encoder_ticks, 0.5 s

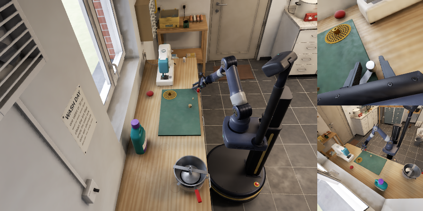R joints 65 50 89 -95 -45 -127, 433 -435 40, 81 -8 -57, -10 -100 0, 44. Torso joints 511. Base. Camera 374 1144 1371, 19 -69 -70, -98 -16 -10
2792,2620,3058,965,1533,600,44,511,0,0,2048

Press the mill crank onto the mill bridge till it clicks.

2791,2622,3057,967,1534,599,4,511,0,0,2048
